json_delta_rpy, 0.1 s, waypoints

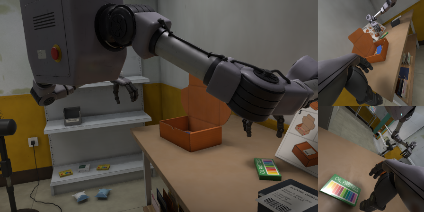R 368 -446 115, 14 6 -99, -37 93 1, 73, tips 15 3 124, 25 91 126, 5 91 125, -15 92 122, -37 88 109. L 412 256 152, 6 -17 -98, -30 94 -18, 73, tips 15 -3 125, 24 -90 126, 5 -91 126, -15 -91 122, -37 -89 109. Base. Camera -450 -730 387, 73 65 -21, 66 -75 -5

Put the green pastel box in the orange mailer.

{"right": {"position": {"x": -18.2, "y": -11.3, "z": -6.7}, "rotation": {"roll": -0.1, "pitch": -0.2, "yaw": 3.8}, "grip": 0.77, "thumb": {"thumb_x": 0.1, "thumb_y": -0.3, "thumb_z": 0.0}, "index": {"index_x": -0.3, "index_y": 0.2, "index_z": 0.0}, "middle": {"middle_x": 0.0, "middle_y": 0.4, "middle_z": 0.0}, "ring": {"ring_x": 0.3, "ring_y": 0.2, "ring_z": 0.0}, "little": {"little_x": -0.3, "little_y": 1.5, "little_z": -0.4}}, "left": {"position": {"x": -0.8, "y": -0.1, "z": -0.5}, "rotation": {"roll": 0.1, "pitch": 0.0, "yaw": 0.0}, "thumb": {"thumb_x": 0.2, "thumb_y": -0.5, "thumb_z": -0.2}, "index": {"index_x": 0.0, "index_y": 0.7, "index_z": -0.3}, "middle": {"middle_x": 0.0, "middle_y": 0.7, "middle_z": -0.3}, "ring": {"ring_x": -0.2, "ring_y": 0.1, "ring_z": 0.0}, "little": {"little_x": 0.0, "little_y": -2.2, "little_z": -0.1}}, "base": {"forward": 0.1, "left": 0.3, "turn_left": 0.0}}
